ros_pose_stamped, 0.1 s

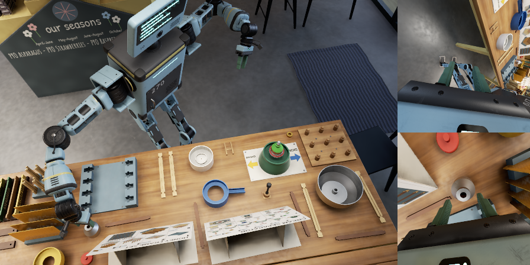R 266 -758 94, -1 -1 -100, -81 -59 2, 60. L 301 406 217, 17 -53 -83, -3 -84 54, 42. Base. Camera 1045 -656 1469, -42 37 -83, 75 66 -8
right_pose: {position: {x: 0.2661, y: -0.7581, z: 0.0943}, orientation: {x: 0.891, y: -0.454, z: -0.002, w: 0.007}}
right_gripper: {position: 0.0599}
left_pose: {position: {x: 0.3010, y: 0.4061, z: 0.2167}, orientation: {x: 0.956, y: 0.009, z: 0.084, w: 0.280}}
left_gripper: {position: 0.0422}
base: {forward: 0.0000, left: 0.0000, turn_left: 0.000}

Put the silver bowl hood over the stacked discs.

right_pose: {position: {x: 0.2667, y: -0.7576, z: 0.0855}, orientation: {x: 0.891, y: -0.454, z: -0.001, w: 0.007}}
left_pose: {position: {x: 0.3009, y: 0.4061, z: 0.2168}, orientation: {x: 0.956, y: 0.009, z: 0.084, w: 0.281}}
